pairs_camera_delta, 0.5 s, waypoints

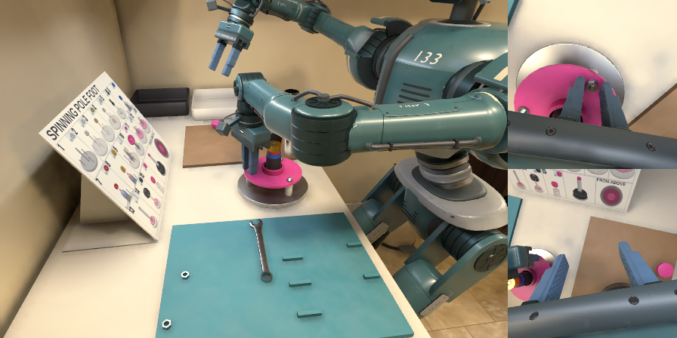R -95 -280 858, -42 88 21, -56 -44 70, 66. L -10 -5 797, -1 86 51, -53 -44 73, 21. Base. Camera 477, 0 -86 -52

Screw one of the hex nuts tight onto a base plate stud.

L: position x=+0 y=+0 z=+0 rotation rx=-0.7 ry=+50.0 rz=+29.8 grip=-21
